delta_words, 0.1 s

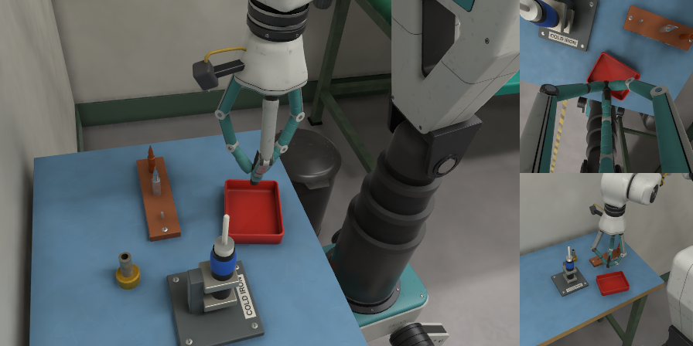R 39 436 436, 0 100 0, -8 0 100, 7, tips 0 -9 199, 8 5 199, -9 6 199. Camera 565, 7 71 70, 99 -10 0

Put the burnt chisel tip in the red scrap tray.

R right 7 down 48 away 24 ccw 2 close 7t500510496i488493495m511493495
